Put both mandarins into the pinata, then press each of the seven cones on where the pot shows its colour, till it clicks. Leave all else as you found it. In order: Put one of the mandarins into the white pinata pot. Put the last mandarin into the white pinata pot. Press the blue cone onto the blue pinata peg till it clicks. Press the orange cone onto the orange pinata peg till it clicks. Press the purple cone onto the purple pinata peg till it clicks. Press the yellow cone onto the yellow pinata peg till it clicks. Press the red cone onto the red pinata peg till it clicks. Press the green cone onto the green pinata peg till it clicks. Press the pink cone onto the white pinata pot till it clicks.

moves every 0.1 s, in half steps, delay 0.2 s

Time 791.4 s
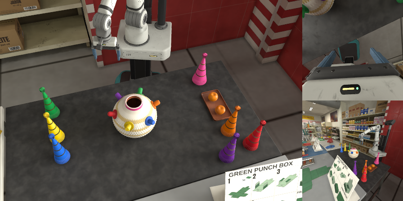C552 R448762520500600500400500506110e478659596

hold
B504500500
B514500500
B525500501
B532500501
B535500501
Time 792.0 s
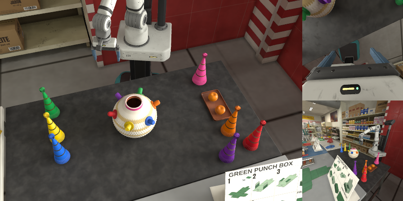C552 R447762514500600500400500506110e477659591

B532500501
B523500502
B511500502
hold
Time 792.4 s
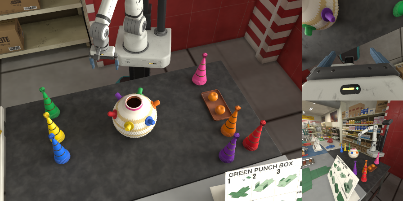C552 R447762502500600500400500506110e477659580

hold
hold
hold
hold
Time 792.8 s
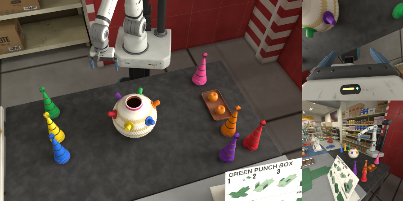C552 R446762501500600500400500506110e476659577

R531502492500500500470 B500500500
R566504480502500500500
R591506473
R603506471502500498500
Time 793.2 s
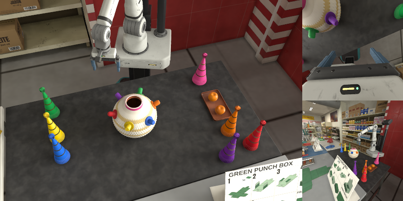C552 R451762499500600500400500506110e477659577

R609506472504500498500
R611506472
R611508472502498498500
R612508474
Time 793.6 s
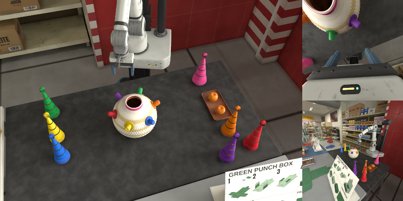C552 R473764494500600503400500506080e479659574

R612508476
R614506476
R614506478502500498500
R612508478
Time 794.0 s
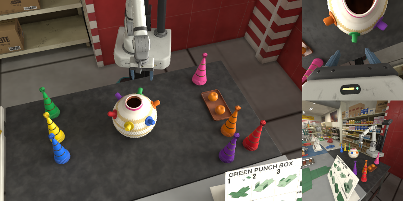C552 R500766488500600504400500505080e485661565

R612510480
R613508482
R613508482
R613508482
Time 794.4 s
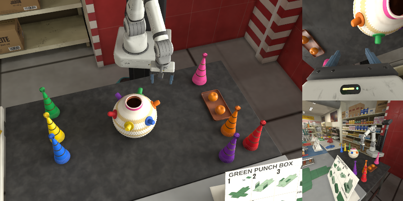C552 R521767484500600505400500505080e490663559

R615510484
R615510486498500498500
R613512488
R613512488498502498500
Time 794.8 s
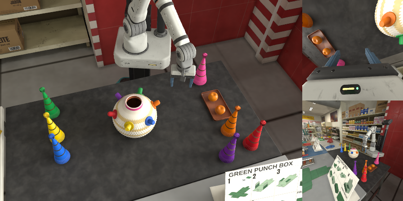C552 R545769481500600504400500505080e501668551

R613514488
R613518488498500498500
R612520490496500499500
R610524492
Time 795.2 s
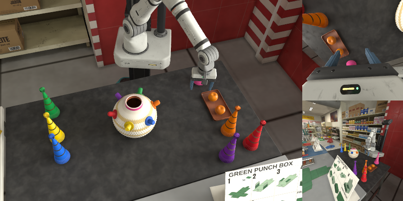C552 R573773478500600503400500506080e517677542

R606534493496500499500
R600544492
R576548493498502500500
R546544494
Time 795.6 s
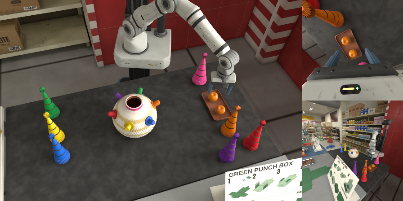C552 R593779477500600501400500506080e528685538

R520526496
hold
hold
R500498500
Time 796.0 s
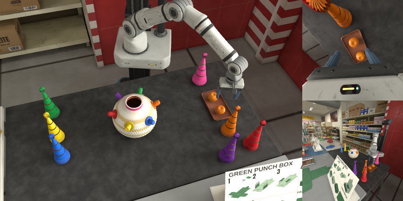C552 R602786476500600500400500507080e537694535

R500506500
R498544502
R497582504
R497596506
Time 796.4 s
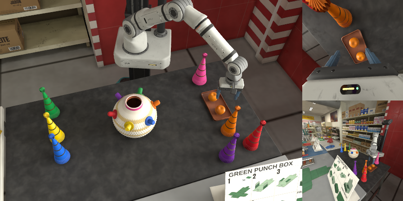C552 R601790476500600500400500507080e537695534

R497588506
R495574505
R496564502498500500495
R496550502
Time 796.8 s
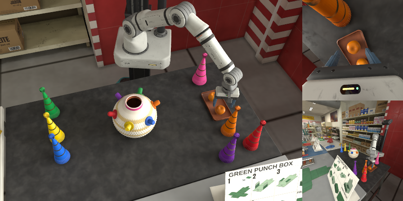C552 R601809477500600500400500507080e541702531

R498534502
R498518502500500500495
hold
hold
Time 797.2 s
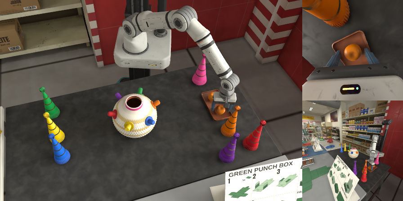C552 R600817478500600499400500507071e543705530

R500498500500500500495
hold
R500498500500500500495
hold
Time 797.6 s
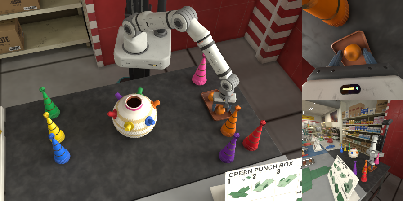C552 R600817478500600500400500507065e543705530

R500500500500500500495
R500500500
R500500500500500500495
hold
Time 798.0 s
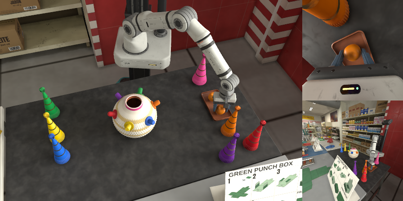C552 R600817478500600500400500507055e543705530

R500500500500500500495
hold
R500500500500500500495
hold
R500500500500500500505
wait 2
R500472500
R496442499
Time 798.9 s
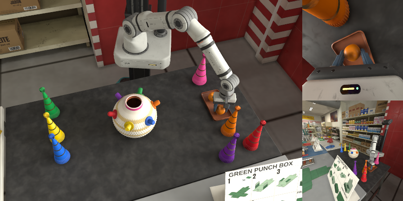C552 R600817478500600500400500507050e543705530

R475420495
R452416488502498500500
R431422480
R419432478502500500500
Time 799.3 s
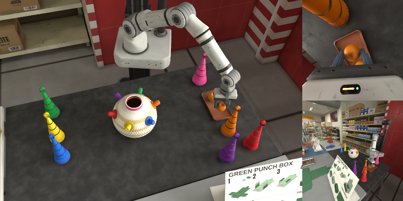C552 R598807477500600499400500507050e539699532

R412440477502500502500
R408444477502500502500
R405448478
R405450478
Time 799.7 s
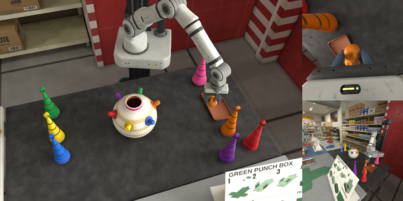C552 R579790472500600501400500506050e524686534

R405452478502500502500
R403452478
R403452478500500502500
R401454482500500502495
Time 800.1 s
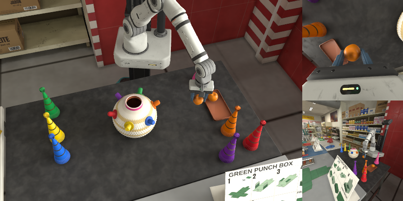C552 R559779467500600502400500506050e512678536

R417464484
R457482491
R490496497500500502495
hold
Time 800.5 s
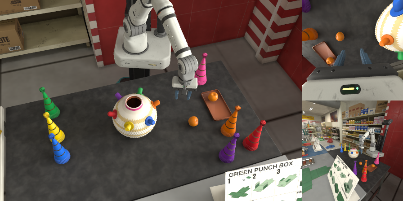C552 R540771463500600502400500506041e503674539

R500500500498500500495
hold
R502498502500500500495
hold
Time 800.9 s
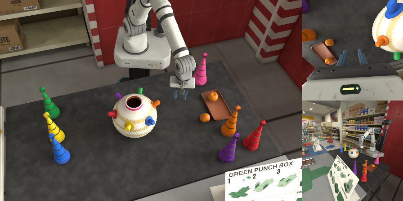C552 R540771463500600502400499506032e503674539

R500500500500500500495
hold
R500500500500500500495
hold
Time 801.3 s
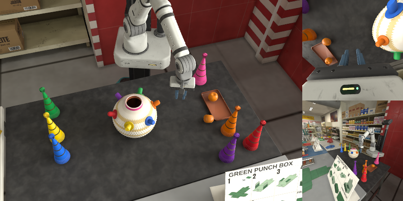C552 R540771463499600502400499506022e503674539

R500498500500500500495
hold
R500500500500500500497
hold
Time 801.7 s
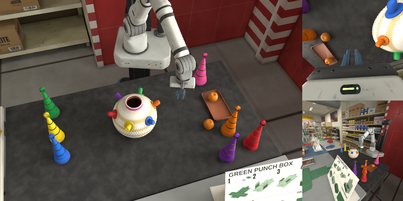C552 R540771463499600502400499506012e503674539

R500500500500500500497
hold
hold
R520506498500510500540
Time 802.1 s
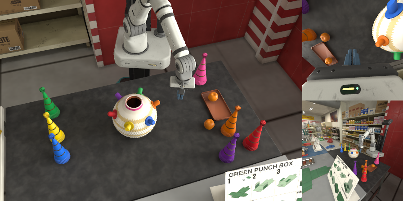C552 R540771463499600502400499506000e503674539

R539512493500520500540
R559518489500530500540
R569522485500536500540
R575524485498538500540
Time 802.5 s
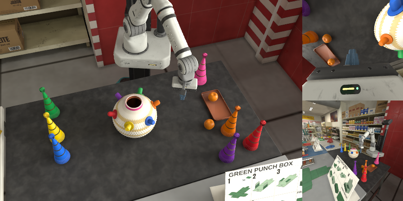C552 R544772462499600502401499513002e505675537

R575524487498538498540
R573524489498538498540
R573524487498540498540
R571524487498540498533
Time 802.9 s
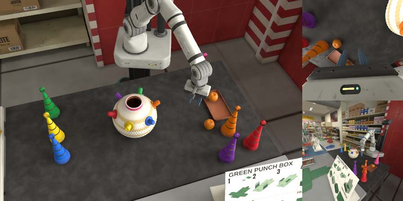C552 R559777459500600501408499540038e514682532

R567524490498538498500
R562524492498538498500
R552524494500536500500
R532518496500530500500
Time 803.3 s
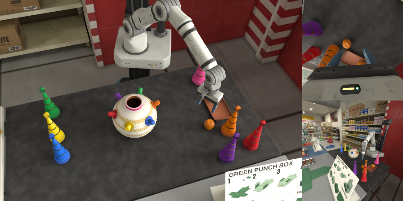C552 R576783457500600500426500567078e525692527

R514512498500520500500
R504506500500510500500
hold
hold
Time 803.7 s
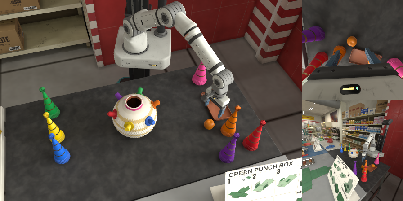C552 R582786456500600500440500580080e528696525

hold
hold
hold
R500534500
R502570500
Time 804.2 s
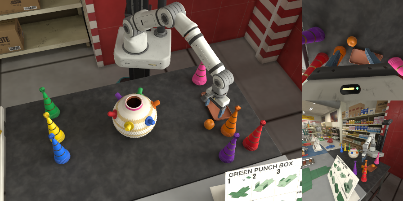C552 R582787456500600500441500581080e528696525

R504584498
R502576500
R500568500
R502562500
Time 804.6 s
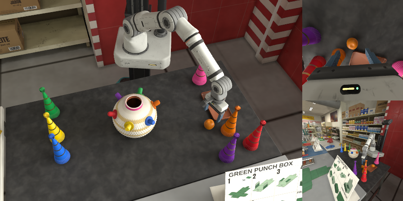C552 R583799455500600500441499581080e530701522

R502554500
R502544500498500498495
R502534500
R500524500
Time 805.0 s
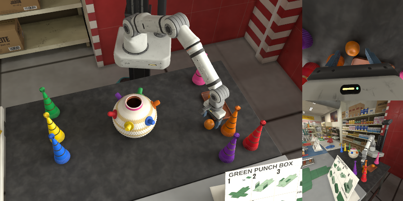C552 R583813456500600500441500581080e533708519

R500514500500500500495
hold
hold
R500498502500500500495
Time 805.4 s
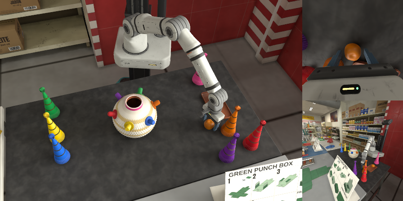C552 R583818455500600500441501581070e534710518

hold
R500498500500500500495
hold
R500500500500500500495
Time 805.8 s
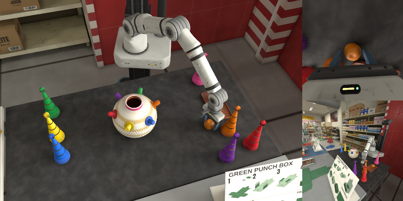C552 R583818456500600500441500581061e534710518

hold
R500500500500500500495
hold
R500500500500500500495
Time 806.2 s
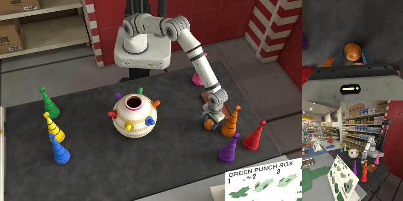C552 R583818456500600500441500581055e534710518

hold
R500500500500500500495
hold
R500500500500500500505
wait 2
R498466500
R492432501
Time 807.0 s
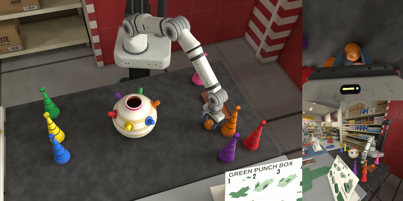C552 R583818455500600500441500581050e534710518

R472410499500498498500
R447410498
R425418495502498500500
R413426495502498502500
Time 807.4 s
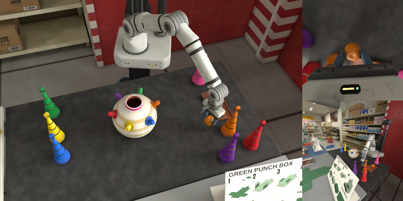C552 R579804455501600499440501580050e528699522

R406434493502498502500
R405436496502498502500
R403438498502498502500
R403440498
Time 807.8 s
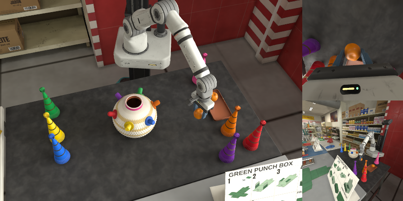C552 R560788454501600501439500579050e515687526

R401442498500498502500
R401444500
R402444502500498502500
R402444502
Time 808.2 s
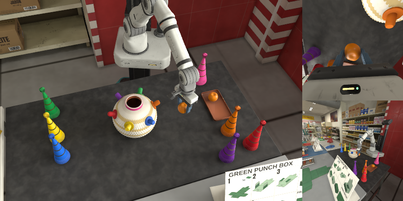C552 R542777454501600501438499579050e506680530

R400446502500498502500
R398448505
R398450505500498500500
R396456507498496500500
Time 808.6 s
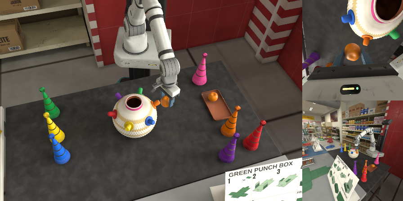C552 R521765454500600501437499578050e495673537

R392470507
R394486507
R416508504500498502500
R444526503500496500500
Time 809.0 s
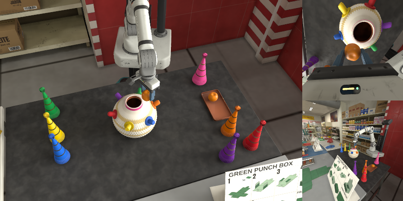C552 R495756455500600500435500576050e484668544

R474522503
hold
hold
hold
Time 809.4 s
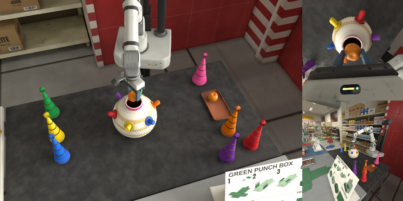C552 R485760456501600500434500575050e482669543

R502520498
R503540496
R504544498
R502530500500500500516
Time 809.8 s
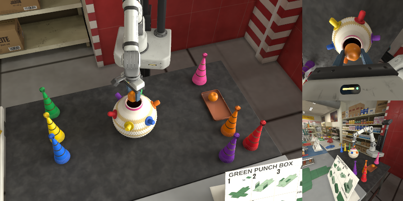C552 R485763456500600500434500575050e482669542

R500514502
hold
hold
hold
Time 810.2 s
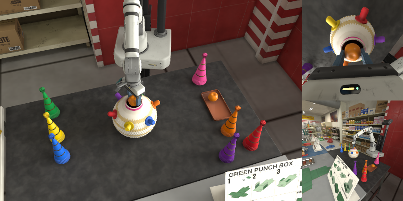C552 R485768456500600500434500575050e482670540

hold
hold
hold
hold
